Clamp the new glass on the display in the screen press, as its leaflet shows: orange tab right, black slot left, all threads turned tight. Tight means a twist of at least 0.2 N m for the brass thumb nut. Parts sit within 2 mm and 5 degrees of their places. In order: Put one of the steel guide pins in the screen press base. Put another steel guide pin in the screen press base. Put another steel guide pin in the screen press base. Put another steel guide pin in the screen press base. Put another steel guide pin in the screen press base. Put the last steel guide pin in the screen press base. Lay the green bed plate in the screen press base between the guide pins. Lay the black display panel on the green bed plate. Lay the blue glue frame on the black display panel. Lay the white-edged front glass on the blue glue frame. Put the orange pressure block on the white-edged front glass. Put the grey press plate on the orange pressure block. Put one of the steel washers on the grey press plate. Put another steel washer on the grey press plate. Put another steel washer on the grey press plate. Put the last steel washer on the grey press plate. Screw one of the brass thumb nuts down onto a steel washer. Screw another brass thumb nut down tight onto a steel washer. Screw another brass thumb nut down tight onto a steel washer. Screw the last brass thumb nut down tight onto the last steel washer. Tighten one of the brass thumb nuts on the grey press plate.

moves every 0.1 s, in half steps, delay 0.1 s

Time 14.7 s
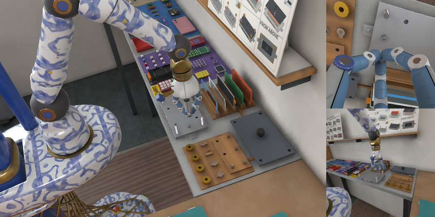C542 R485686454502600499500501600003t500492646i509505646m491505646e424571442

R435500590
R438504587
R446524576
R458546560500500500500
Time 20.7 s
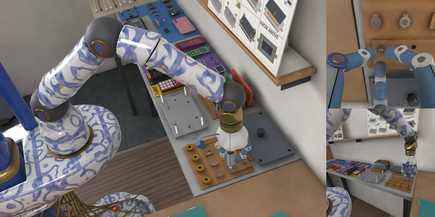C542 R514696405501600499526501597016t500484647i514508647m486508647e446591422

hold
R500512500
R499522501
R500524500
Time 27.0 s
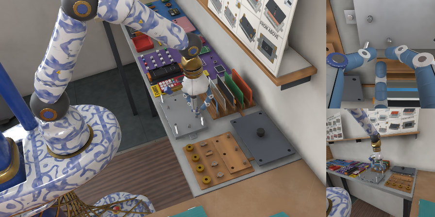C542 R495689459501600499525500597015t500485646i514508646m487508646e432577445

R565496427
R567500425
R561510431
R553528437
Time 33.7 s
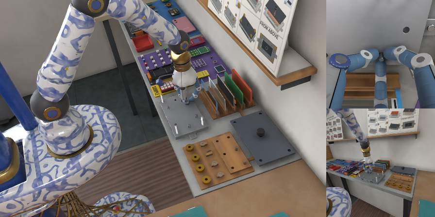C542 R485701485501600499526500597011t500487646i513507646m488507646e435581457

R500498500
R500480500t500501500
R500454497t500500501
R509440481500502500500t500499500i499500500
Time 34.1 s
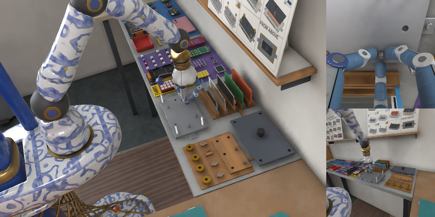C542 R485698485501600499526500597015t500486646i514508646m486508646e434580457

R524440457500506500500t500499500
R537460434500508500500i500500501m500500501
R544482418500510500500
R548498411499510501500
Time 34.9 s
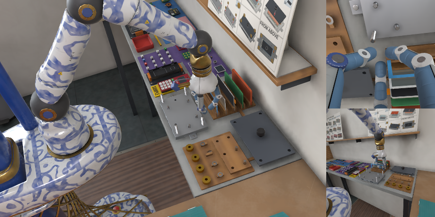C542 R501688455500600500537500593016t500485646i514508647m486508647e435579444

R549500409499510499500
R548498411500510497500
R551500410500512497500
R545512416500510500500
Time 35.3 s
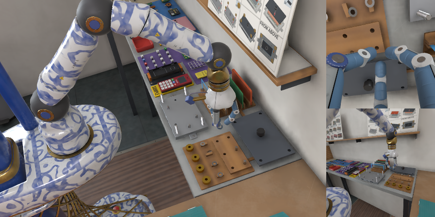C542 R512688436500600500545500589016t500485646i514508647m486508647e441583437

R540528425500508500500
R528536449499506499500
R512536478
R503524494
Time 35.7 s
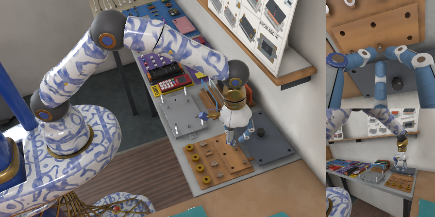C542 R520694422500600500550500587016t500485646i514508647m486508647e448591430

R500510500
hold
hold
R500510500
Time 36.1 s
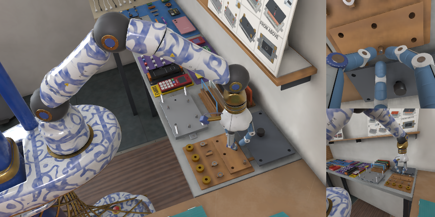C542 R520696422500600499550500587016t500485646i514508647m486508647e449592430

R500522500
R500524500
R500520500t500502501i497498500m503498500
R500512500t500504501i495497500m505497500
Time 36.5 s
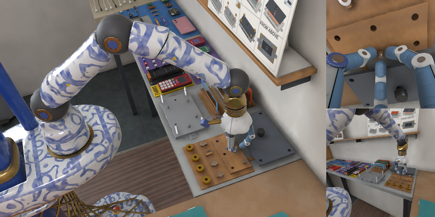C542 R520700422501600499550501587015t500485646i514508647m486508647e451594430

R500506500t500505500i495497500
R500502500t500506499i495497499m505497499
Rt500506499i495497499m505497499
Rt500502499i497498498m503498498
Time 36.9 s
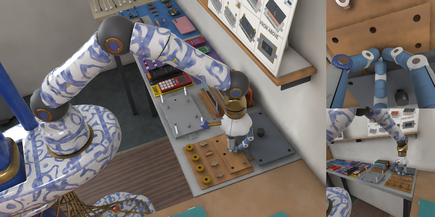C542 R520701422501600499550500587005t500490647i509505647m491505647e451595430

R500494500t500505497i493496496m507496496
R500472500t500508495i489494493m511494493
R497444503t500509495i488493493m511493493
R479428516
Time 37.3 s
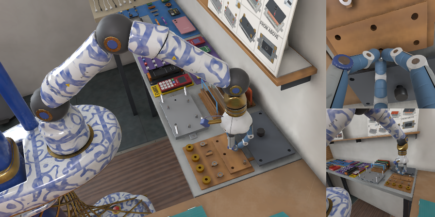C542 R520695422501600499550500587003t500491646i508505647m492505646e449592430

R460430531
R437456548
R421482558
R415496565
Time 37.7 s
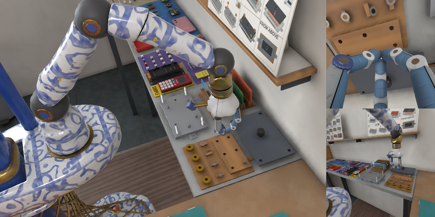C542 R510686430501600499549500587003t500490646i508505647m492505646e441583433

R413500567
R415500565
R415500565
R415498565
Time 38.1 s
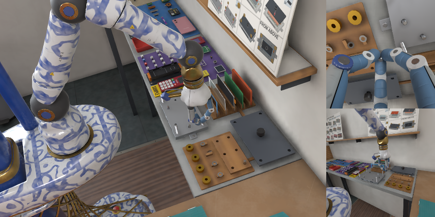C542 R492686443502600499549500587003t500490646i508505647m492505646e428574439

R416504564
R428526553
R445550542
R470552524
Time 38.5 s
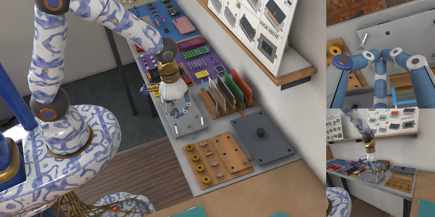C542 R475690456501600499549501587003t500490646i508505647m492505646e419569443

R489540509
R499522501
hold
hold
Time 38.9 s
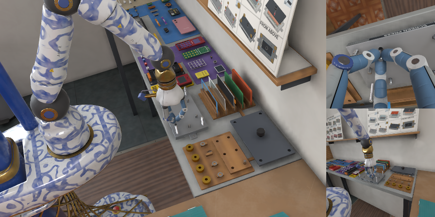C542 R472697458500600499549501587003t500490646i508505647m492505646e423571445

hold
R501502499
R501508499
R500510500
R500510500
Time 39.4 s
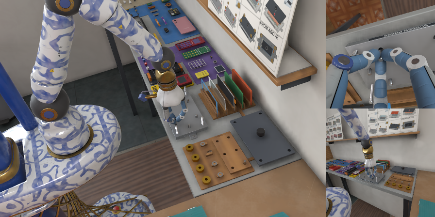C542 R473698458500600499549501587003t500490646i508505647m492505646e423571445

R500510500
R500512500
R500512500
R500512500
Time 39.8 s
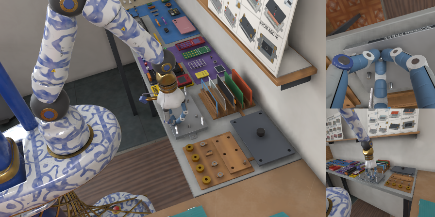C542 R473700458500600499549501587003t500490646i508505647m492505646e425572445

R500508500
R500500500
hold
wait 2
Ri490493494m511495494
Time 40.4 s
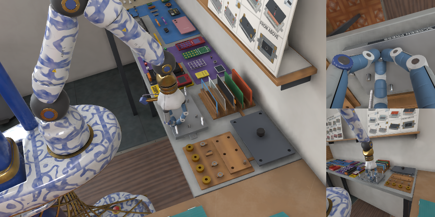C542 R473701458500600499549500587003t500490646i508505646m492505646e426573446

hold
Ri491493494m510495494
Rt500504498i495497497m505497497
Rt500499500i500501500m500499500
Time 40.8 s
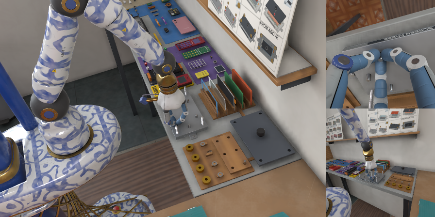C542 R473701458500600499549500587003t500490646i508505646m492505646e426573446

Ri501501500m499500500
Rt500499500i501501500m499501500
Rt500498500i502501500m498501500
Rt500497500i503502500m497502500
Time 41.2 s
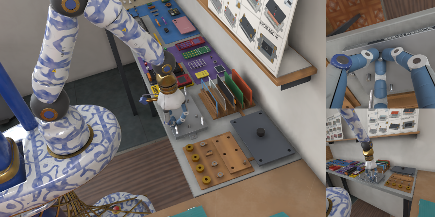C542 R473701458500600499549500587006t500489647i509506647m491505647e426573446

Rt500495500i504502500m496503500
Ri504502500m496503500
Rt500497500m498501500
Rt500498500i501501500
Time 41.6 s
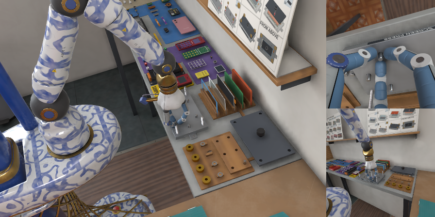C542 R473701458500600499549500587014t500484647i513507646m487508646e426573446

R500482500
R500456500t500501500
R512442487500502500500
R533442465
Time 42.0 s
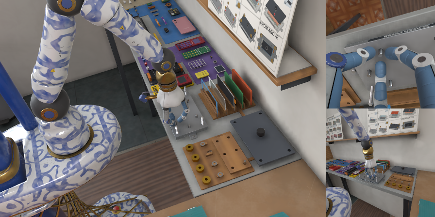C542 R473697458501600499549500587016t500483647i513508646m487508646e423571445

R555458447501502501500
R566482435501504501500
R572496428500504500500
R572500428499504499500
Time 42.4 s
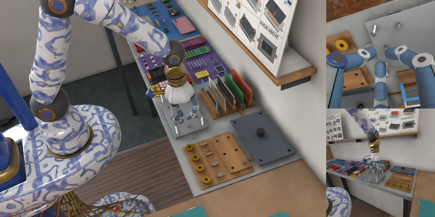C542 R483688448500600500551500586015t500484646i513508646m486508646e423571440

R572500428499504499500
R572500428
R575500428499504499500
R575500428
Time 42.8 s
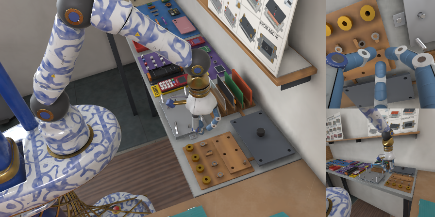C542 R499688433500600500553500585015t500484646i513508646m486508646e433577435

R574500427499504499500
R574500427
R570510431500504497500
R562528440
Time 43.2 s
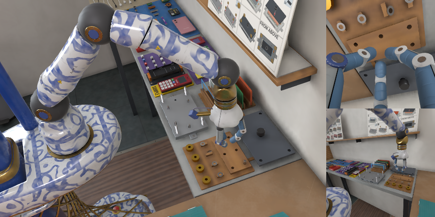C542 R514688417500600499555501583015t500484646i513508646m486508646e444587428

R544538459
R521538481
R506524497
R500510500
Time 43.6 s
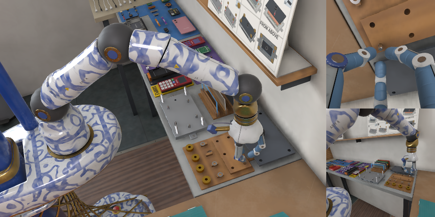C542 R524694408500600500557500582015t500484646i513508646m486508646e452597423

R500502500
hold
hold
R499506501
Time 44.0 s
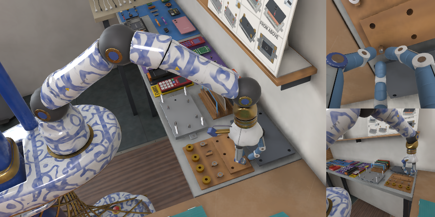C542 R524696408501600500557500582015t500484646i513508646m486508646e452597423

R499518501
R501524501
R501522501
R500516500t500505500i497498500m504498500
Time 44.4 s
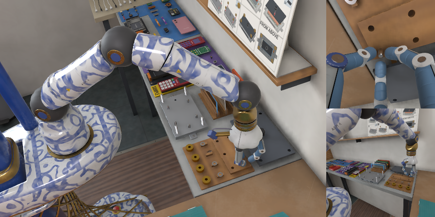C542 R524700408501600500557500582015t500484646i513508646m486508646e453599423

R499508499
Rt500505500i497498500m504498500
R500500500t500505500i496498500m504498500
Rt500505500i496498500m504498500
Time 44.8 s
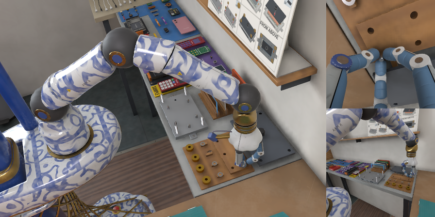C542 R524701408501600500557500582007t500489647i511506646m490506646e454600423

Rt500501500i500499500m501499500
R500482500t500503498i496497497m505497497
R500454500t500507496i491495494m509494494
R492432514t500509495i489494493m511494493
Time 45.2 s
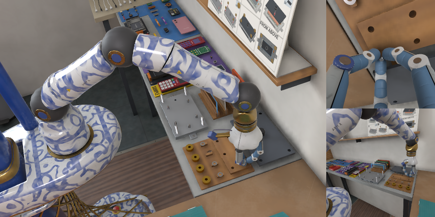C542 R524699408501600499557500582004t500491647i510506646m491505647e453599423

R477426536m510494494
R461444562
R449472581499502501500
R445494591
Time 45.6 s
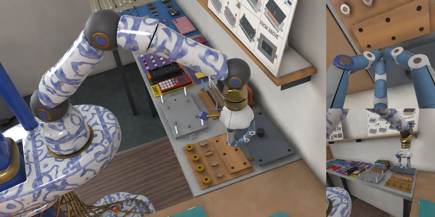C542 R518686417502600499557500582003t500492646i509505646m492505646e446589427

R444500595
R443500594
R443500594
R443500594
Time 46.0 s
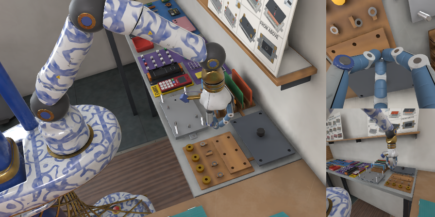C542 R504686440501600498557501582003t500492646i509505646m492505646e436579438

R443498594
R441498595
R443500594
R444500593
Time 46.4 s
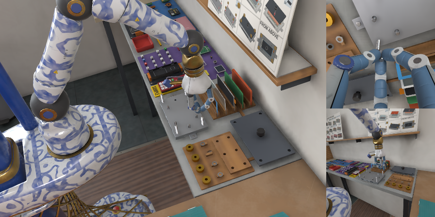C542 R493686458501600499557500582003t500492646i509505646m492505646e430575444

R444500593
R443500594
R443500594
R449514584
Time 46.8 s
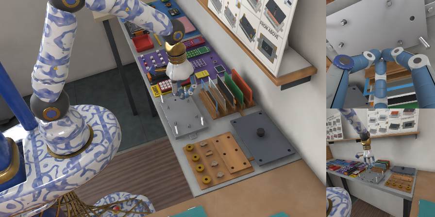C542 R481686477501600499557501582003t500492646i509505646m492505646e424572451

R459540571
R472554548
R487548520
R497530503i490496495
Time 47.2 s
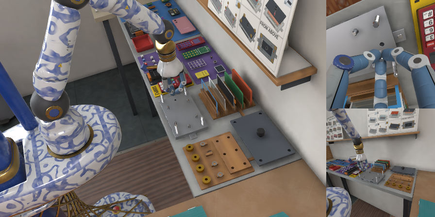C542 R473694490500600499557501582003t500492646i509505646m492505646e424574458

hold
hold
hold
hold
R501502499
